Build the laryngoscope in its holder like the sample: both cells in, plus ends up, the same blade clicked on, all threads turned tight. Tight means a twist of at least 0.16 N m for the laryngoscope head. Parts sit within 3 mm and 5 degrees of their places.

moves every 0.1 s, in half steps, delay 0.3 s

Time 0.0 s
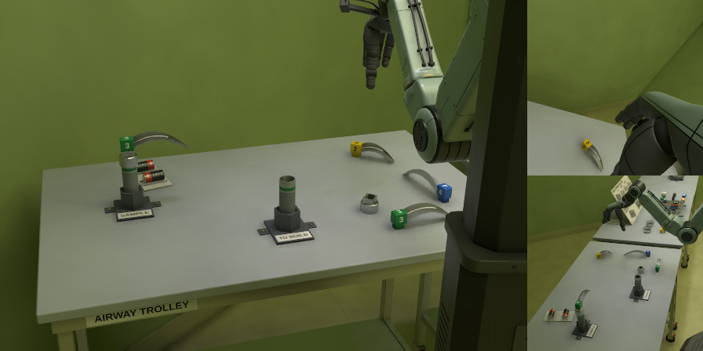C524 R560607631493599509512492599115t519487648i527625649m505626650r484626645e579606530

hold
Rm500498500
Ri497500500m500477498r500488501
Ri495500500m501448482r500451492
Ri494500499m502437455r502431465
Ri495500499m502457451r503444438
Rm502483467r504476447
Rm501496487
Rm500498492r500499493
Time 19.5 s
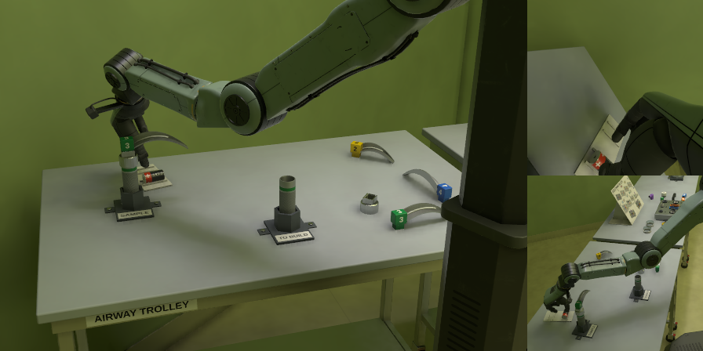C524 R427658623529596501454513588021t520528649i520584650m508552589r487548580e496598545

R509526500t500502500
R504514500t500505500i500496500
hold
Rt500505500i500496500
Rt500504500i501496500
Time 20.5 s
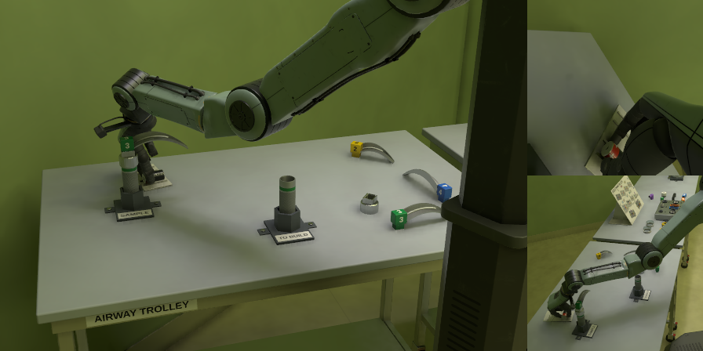C524 R430666623528596501454512588010t519536649i521578650m508552589r487548580e498600544

R502480499t502521493i503480493
R504458498499498503500i503481494m500500496r500500496
R505436497495500509500i503481494m500500496r500500497
R512422497493502514500m500500496r500500497
R517416494489502519500m500500496r500500497
R524418491486500522500m500500496r500501497
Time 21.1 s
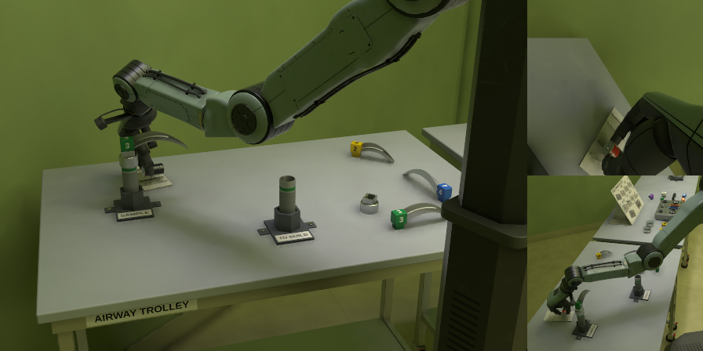C524 R430660623527596501453512588007t519538648i521576649m508553584r487548575e499601544

R530420488486500527500m500500496r500501497
R538422482486502527500
R549422477484502527500m500501498r499501498
R559428470483502530500
R569436463481502531500
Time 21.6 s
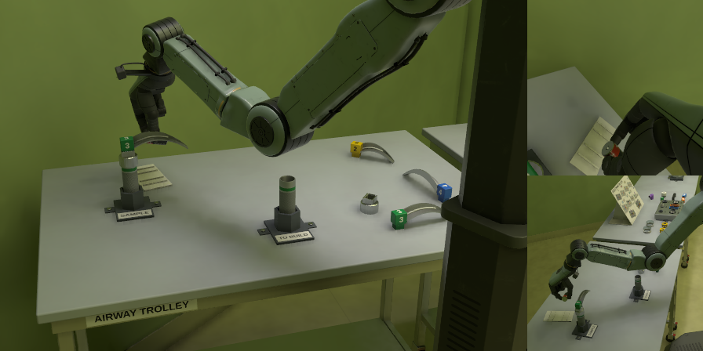C524 R436636619503600490452510587007t519538648i521576649m508553577r487549570e510609544

R579444456481502531500r500502499
R590456451481502534500
R600468444480502536500
R604480440480500536500
R606492439480500536500
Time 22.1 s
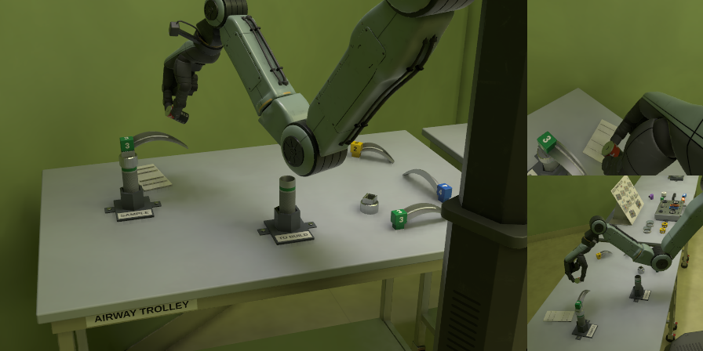C524 R452620609475595479451507587008t519538648i521576649m508554576r486551568e523617543

R606506439478500537500
R603514438478500537500
R600522439479502534500
R597528443481502534500
R591534446481500534500
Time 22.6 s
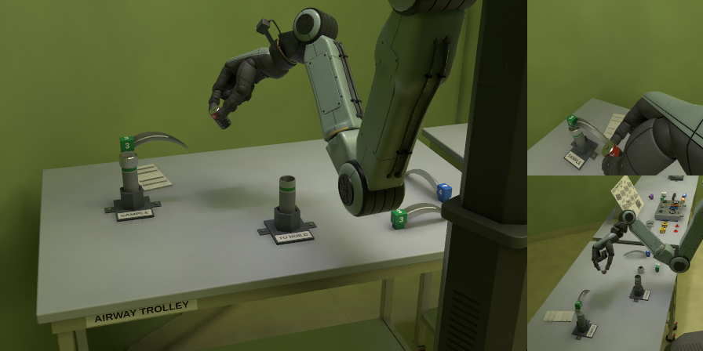C524 R479616591444575465450504587008t519538648i521576649m508554576r486552567e547630527

R590540446481500534500
R581546451483500535500
R571548458483500535500
R553546468484500527500
R534542479488500521500
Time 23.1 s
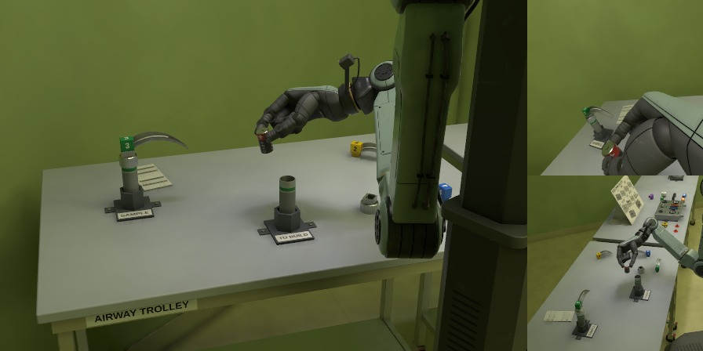C524 R504624574423547456451501587008t519538648i521576649m508554576r486552567e559635499

R515528490491500513500
R505512497
hold
hold
R501504502497500495500
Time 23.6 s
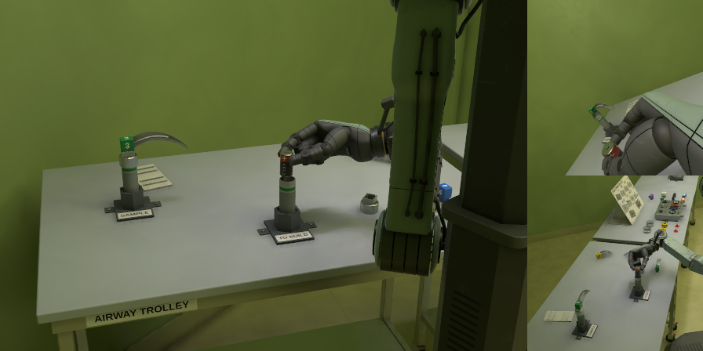C524 R513632568415525453452500587008t519538648i521576649m508554576r486552567e556635486

R502508504495500489500
R501510502t503519494m500500499
R500512500
R500516500
R500518500
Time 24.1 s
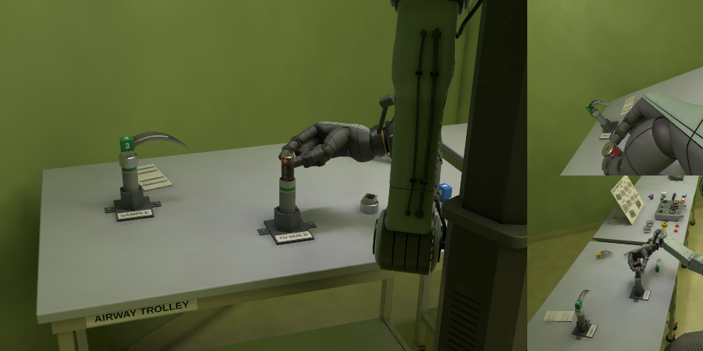C524 R514634568417528452451504587008t519538648i521576649m508554576r486552567e557635487

R500518500
R500518500
R500516500
R500512500t502515496i502485496
R500508500t501505499i501495499
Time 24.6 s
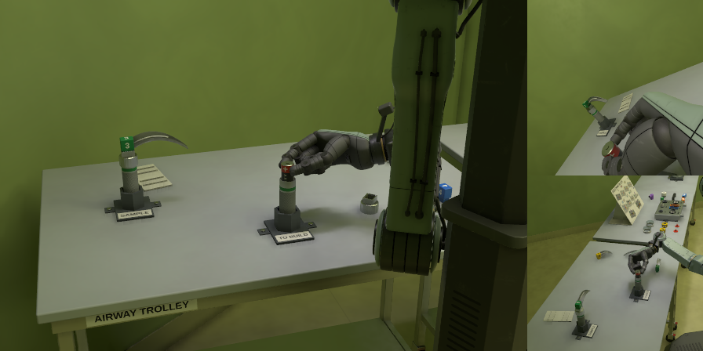C524 R514638568417528452451504587008t519538648i521576649m508554575r486552567e557635487

Rt500499500i500501500
hold
hold
Rt500499500i500501500
Rt500496500i499503500m500499502r500499502
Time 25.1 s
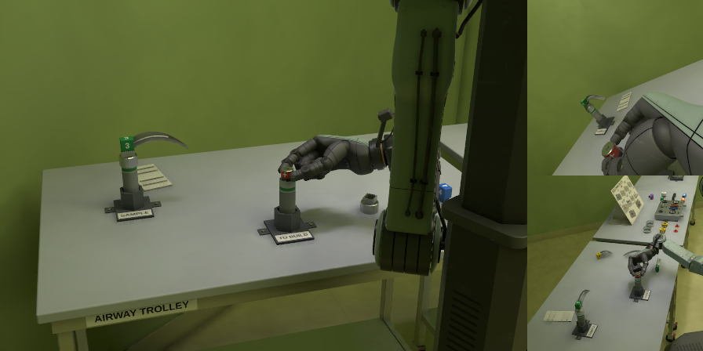C524 R514641568417528452451504587010t519536648i521578650m508554575r486552567e557635487

Rt500491500i499508500m500499507r500498506
Rm500499510r500499506
Ri500503500m500499508r500499507
R500498500m500500503r500499506
R500476500t501495500i500503500m499500503r500498505
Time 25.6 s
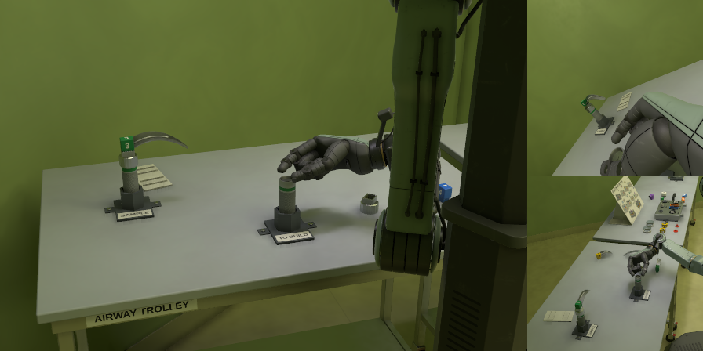C524 R514641568417528452451504587019t519530648i520584650m508552580r486550572e557635487

R500454500t501493500i500506500
R500446500m500500503
R500448500
R500468500
R500490500
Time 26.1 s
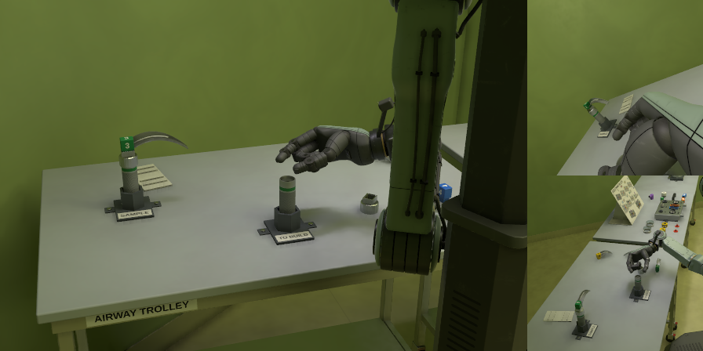C524 R514634568417528452451505587029t520523648i520590650m508552588r486548579e557635487

R500498500
hold
hold
B494500496
B485500490
B474500483
